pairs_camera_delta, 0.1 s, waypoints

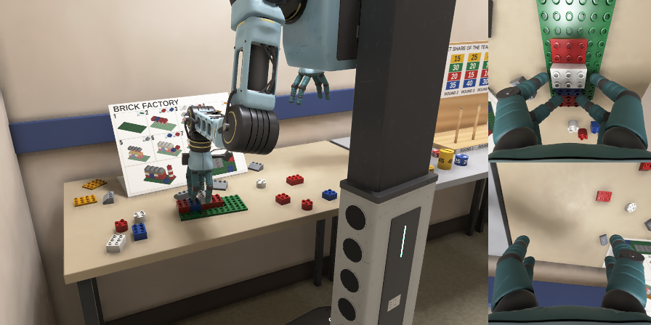R 226 -221 1312, 1 94 35, -84 20 -51, 112, tips 19 -66 131, 19 66 131, -19 66 131, -19 -66 131. L -130 90 1089, -7 94 32, 31 33 -89, 58, tips 18 36 130, 19 -37 131, -19 -18 127, -19 18 127. Base. Camera 510, -2 -94 -35

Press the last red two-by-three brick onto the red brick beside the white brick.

R: position x=+0 y=+0 z=+0 | L: position x=+1 y=-18 z=-6 rotation rx=+0.0 ry=+0.5 rz=+0.1 grip=+1 thumb thumb_x=+0 thumb_y=+0 thumb_z=+1 index index_x=+0 index_y=+0 index_z=+0 middle middle_x=+0 middle_y=-16 middle_z=+3 ring ring_x=+0 ring_y=+16 ring_z=+3 | base forward=+0 left=+0 turn_left=+0.0
